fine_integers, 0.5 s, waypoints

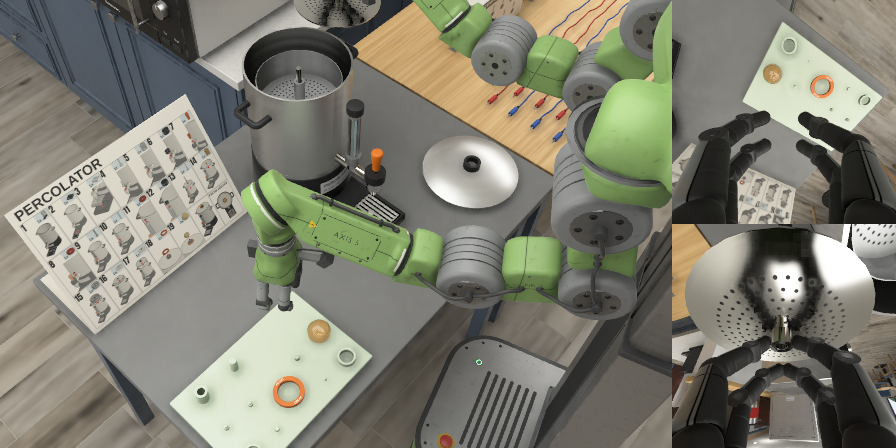R 697 -297 392, 50 -32 -80, 54 84 0, 19, tips 19 -20 146, 18 15 146, -18 4 146, -18 -6 146. L 494 299 211, 0 0 -100, -26 97 0, 30, tips 18 23 146, 18 -23 147, -18 -23 147, -18 23 146. Base. Camera 137 813 1256, 26 -53 -81, -89 -45 1
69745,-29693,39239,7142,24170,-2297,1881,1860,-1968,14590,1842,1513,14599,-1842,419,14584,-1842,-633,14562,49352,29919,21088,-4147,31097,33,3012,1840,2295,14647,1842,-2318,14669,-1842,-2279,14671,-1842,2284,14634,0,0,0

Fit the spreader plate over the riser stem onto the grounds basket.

68904,-11093,38013,7551,24166,-2375,407,1857,-675,14109,1842,-412,13746,-1842,-1441,13582,-1842,1171,13579,49344,30025,21063,-4146,31092,26,3002,1840,2313,14625,1842,-2307,14673,-1842,-2286,14666,-1842,2246,14628,11,0,-1
